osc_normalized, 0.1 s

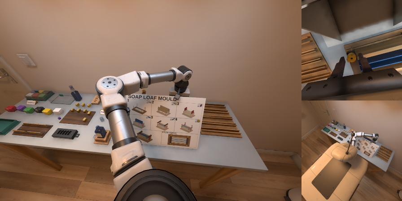R 753 -111 997, 0 0 -100, 6 100 0, 42. Base. Camera 253 8 1487, 73 7 -68, 10 -100 0

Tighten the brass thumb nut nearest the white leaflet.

[0.005, 0.004, -0.002, 0.000, 0.000, 0.000, 0.24, 0.000, 0.000, 0.000]
